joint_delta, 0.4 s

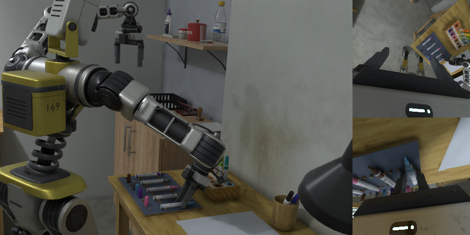R joints 32 58 -55 94 88 -90 59, 308 -290 776, -42 26 -87, -53 -85 0, 26. L joints 130 22 -112 70 -54 98 -136, 487 129 1200, 0 0 -100, 0 -100 0, 110. Torso joints 428. Base. Camera -841 -1046 1400, 80 55 -23, 58 -81 6

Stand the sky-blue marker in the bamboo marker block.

R500500500500500500500474
